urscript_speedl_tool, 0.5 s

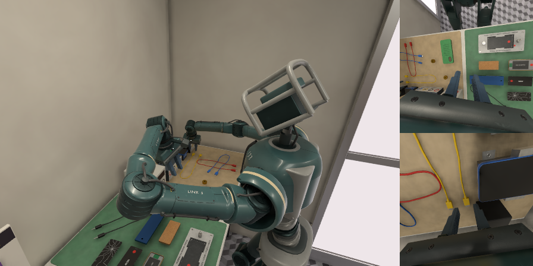R -26 715 1256, 7 94 32, -97 -1 25, 32. L -77 488 688, 28 95 12, -54 26 -80, 28. Base. Camera 775, 1 43 90, 100 -3 0

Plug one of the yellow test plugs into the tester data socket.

speedl(in_tool([-0.006, 0.001, 0.076, 0.02, -0.01, 0.04]), a=5) # right
rq_move(180) # right
speedl(in_tool([0.000, 0.000, 0.000, 0.00, 0.00, 0.00]), a=5) # left
rq_move(189) # left
set_base([0.000, 0.000, 0.000])
